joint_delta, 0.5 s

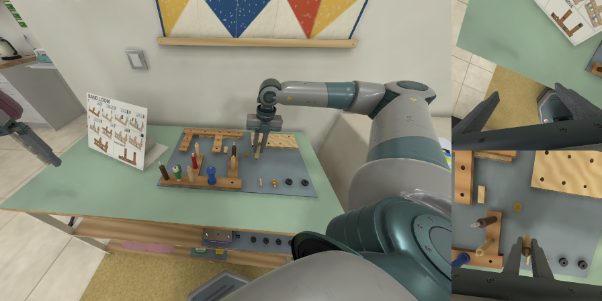R joints 101 70 -101 119 -88 88 -99, 493 -400 124, 1 -1 -100, -54 -84 0, 19. L joints 108 49 -95 91 102 -98 43, 632 335 251, 0 0 -100, 0 -100 0, 128. Torso joints 654. Base. Head -28 43. Camera 125 -39 584, 64 -34 -69, -47 -88 0

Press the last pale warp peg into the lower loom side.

R494358516620515479759481 L501500500500501499500500 T499 B500500500
